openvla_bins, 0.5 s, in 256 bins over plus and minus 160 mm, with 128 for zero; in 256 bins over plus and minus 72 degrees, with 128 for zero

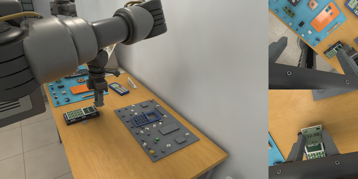R -161 53 818, -5 86 51, 51 46 -73, 38. L -323 -278 856, -6 86 51, 89 27 -36, 110. Base. Camera 1384, 5 -86 -51

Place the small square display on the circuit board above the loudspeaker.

99 146 128 128 128 128 75 128 128 128 128 128 128 255 128 128 128
